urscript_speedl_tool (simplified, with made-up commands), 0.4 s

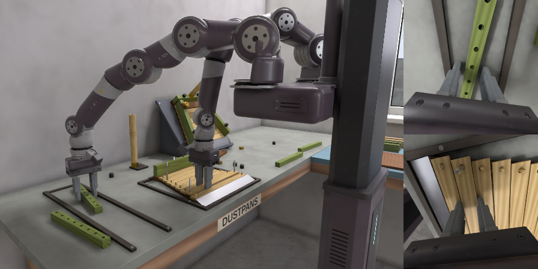R 6 356 907, 0 100 0, -76 0 65, 26. L -370 366 846, 0 100 0, -78 0 -62, 39. Base. Camera 388, 0 20 98, 100 0 0

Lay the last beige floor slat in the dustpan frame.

right: speedl(in_tool([-0.001, 0.001, 0.002, 0.00, 0.00, 0.00]), a=5)
right: rq_move(149)
left: speedl(in_tool([-0.001, -0.001, -0.001, 0.00, 0.00, 0.00]), a=5)
left: rq_move(254)
set_base([0.000, 0.000, 0.000])
